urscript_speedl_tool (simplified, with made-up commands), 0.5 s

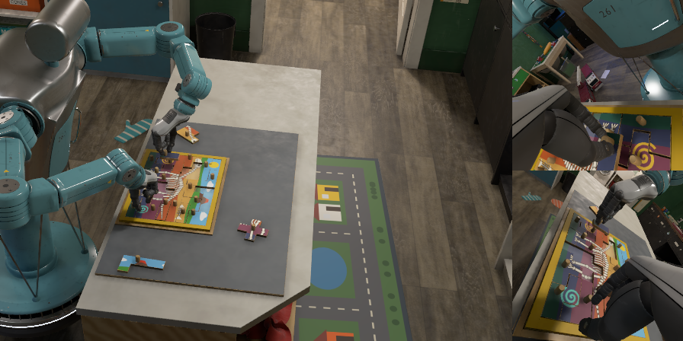R -235 1198 1389, -3 100 0, 50 2 87, 13, tips 15 27 125, 15 66 126, 6 44 74. L -201 1187 1621, 0 100 1, 75 -1 66, 1, tips 15 -35 125, 16 -57 126, 6 -44 68. Base. Camera 1271, 4 61 79, 100 -6 0

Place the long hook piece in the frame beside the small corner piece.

right: speedl(in_tool([-0.122, -0.212, 0.002, -0.04, -0.04, -0.74]), a=5)
right: rq_move(220)
right: set_thumb([0.000, 0.000, 0.000])
right: set_index([0.000, 0.000, 0.000])
right: set_middle([0.000, 0.000, 0.000])
left: speedl(in_tool([-0.048, -0.171, 0.034, 0.00, -0.01, 0.06]), a=5)
left: rq_move(255)
left: set_thumb([0.000, 0.000, 0.000])
left: set_index([0.000, 0.000, 0.000])
left: set_middle([0.000, 0.000, 0.000])
set_base([0.000, 0.000, 0.000])
